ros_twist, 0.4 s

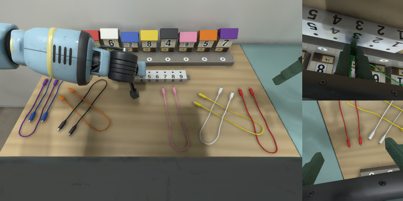R 425 -391 186, 8 1 -100, -7 100 1, 110. L 583 76 49, 66 2 -75, -1 100 1, 10. Base. Head 0 60. Camera 210 0 444, 50 0 -87, 0 -100 0

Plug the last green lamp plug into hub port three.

right_twist: {linear: {x: 0.000, y: 0.000, z: 0.000}, angular: {x: 0.00, y: 0.00, z: 0.00}}
right_gripper: {position: 0.110}
left_twist: {linear: {x: 0.000, y: 0.000, z: 0.028}, angular: {x: 0.00, y: 0.00, z: 0.00}}
left_gripper: {position: 0.000}
cmd_vel: {linear: {x: 0.000, y: 0.000}, angular: {z: 0.000}}
head: {pan: 0.00, tilt: 0.00}
